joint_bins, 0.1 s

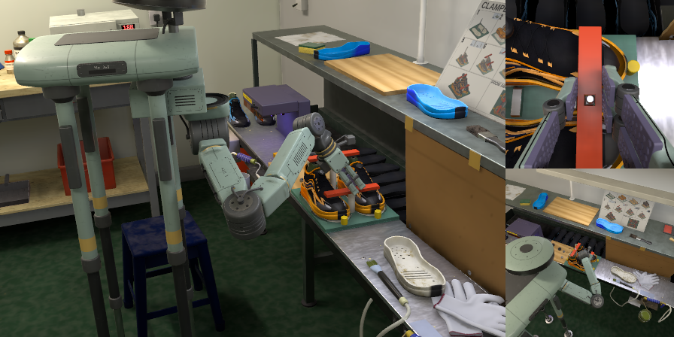R joints 84 73 -79 144 -116 85 44, 645 -52 105, 56 10 -82, 17 -98 0, 25. Torso joints 613. Base. Camera 209 -1671 859, 8 92 -38, 99 -10 -5

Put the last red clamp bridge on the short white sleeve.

128 128 128 128 128 128 128 75 128 128 128 128
